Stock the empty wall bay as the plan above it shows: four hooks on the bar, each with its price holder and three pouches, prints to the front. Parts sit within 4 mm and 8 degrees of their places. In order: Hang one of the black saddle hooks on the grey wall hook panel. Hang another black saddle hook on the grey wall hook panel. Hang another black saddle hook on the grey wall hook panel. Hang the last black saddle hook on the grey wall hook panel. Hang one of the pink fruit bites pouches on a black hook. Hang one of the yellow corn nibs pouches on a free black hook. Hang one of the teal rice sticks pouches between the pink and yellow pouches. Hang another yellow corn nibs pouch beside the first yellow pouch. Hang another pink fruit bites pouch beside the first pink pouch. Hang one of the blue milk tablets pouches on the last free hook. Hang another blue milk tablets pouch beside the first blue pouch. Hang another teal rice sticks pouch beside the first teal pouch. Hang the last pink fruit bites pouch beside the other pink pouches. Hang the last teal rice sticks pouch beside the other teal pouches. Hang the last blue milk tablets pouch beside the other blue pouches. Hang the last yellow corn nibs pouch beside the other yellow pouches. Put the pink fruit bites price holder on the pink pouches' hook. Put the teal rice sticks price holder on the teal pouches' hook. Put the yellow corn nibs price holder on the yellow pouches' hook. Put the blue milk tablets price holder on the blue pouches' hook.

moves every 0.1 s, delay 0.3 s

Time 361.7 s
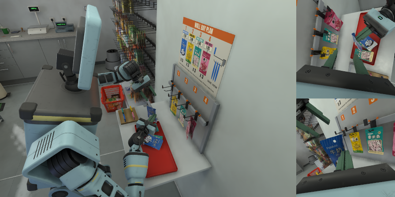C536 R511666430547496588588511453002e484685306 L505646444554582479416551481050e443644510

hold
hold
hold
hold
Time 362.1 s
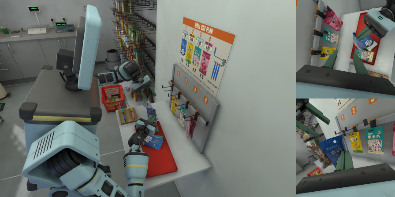C536 R511666430548496588588511453002e484685306 L505646444554582479416551481050e443644510

hold
hold
hold
hold
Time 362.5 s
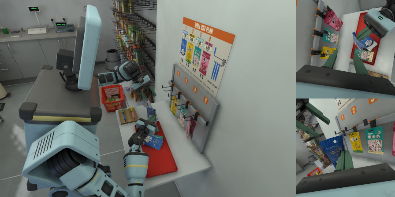C536 R511666430548496588588511453002e484685306 L505646444554582479416551481050e443644510

hold
hold
hold
hold
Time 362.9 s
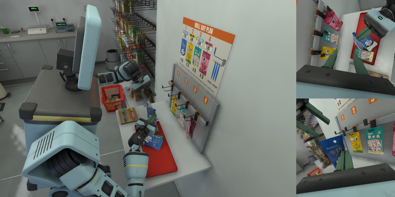C536 R511666430548496588588511453002e484685306 L505646444554582479416551481050e443644510

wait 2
R500500500500504499500 L500500499500500502500
R499500500500508499500 L499501498500499504500
R499500500500514500500 L499501498500499506500
R499500499500519500500 L499501497499499508500
R499500499500522500500 L499501496499499509500
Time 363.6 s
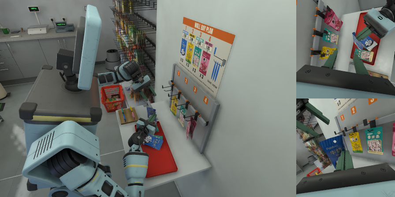C536 R511666430549496587587510451002e483686307 L505646444553582479416550481050e444644510

R498500499500522500500 L499502496499499509500
R498500499500522500500 L499502496499499509500e509493496
R498500498500522499500 L498502496499499509500e507490498
R497500498500522499500 L498501496499499509500e507489498
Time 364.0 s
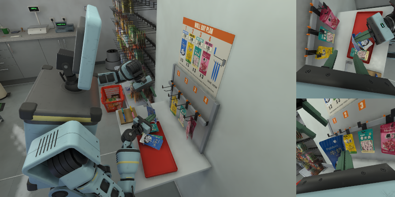C536 R510666430570496572572510431002e472694317 L505646443544587479411540479050e448643507

R496499498500521500500 L499500496499499509500e507489497
R497500498500516500500 L499501496499499509500e506490497
R498500498500511500500 L499502496499499508500e505490498
R499500499500506500500 L501507495500499506500e503491500
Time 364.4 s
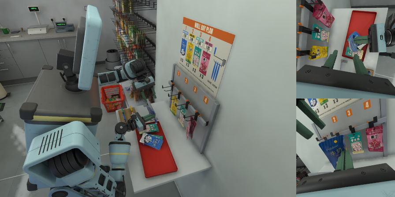C536 R510666429587496549549510414002e459700333 L504647441534592479407529477050e451639506

L502513495500499505500e500492502
L503518495e498495503
L505522495e497503502
L504519496
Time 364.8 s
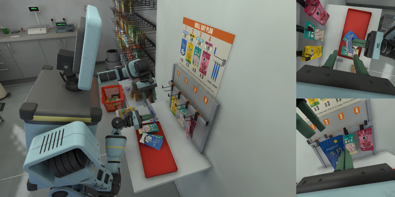C536 R508666428596496529529510405002e453700341 L504648439523595478405517475050e453635505

L503512497500500500460
L501507498500500500460
L500502499500500500461
hold
